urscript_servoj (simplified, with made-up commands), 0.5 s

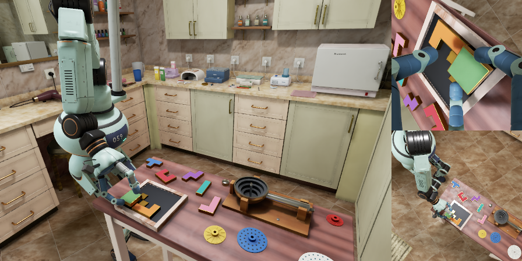R joints 50 38 123 124 40 22, 392 -343 53, 69 -11 -72, -71 12 -69, 50, tips 0 -34 147, 28 15 146, -30 16 146. Torso joints 236. Base. Camera 798 -749 499, -38 82 -42, 91 40 -4
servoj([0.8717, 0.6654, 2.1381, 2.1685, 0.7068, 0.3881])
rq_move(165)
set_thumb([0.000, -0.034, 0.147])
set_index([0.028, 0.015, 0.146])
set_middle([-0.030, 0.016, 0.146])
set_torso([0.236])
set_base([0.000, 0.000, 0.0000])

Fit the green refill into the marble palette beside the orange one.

servoj([0.8678, 0.6838, 2.1321, 2.1853, 0.7126, 0.3713])
rq_move(192)
set_index([0.021, 0.015, 0.145])
set_middle([-0.023, 0.015, 0.144])
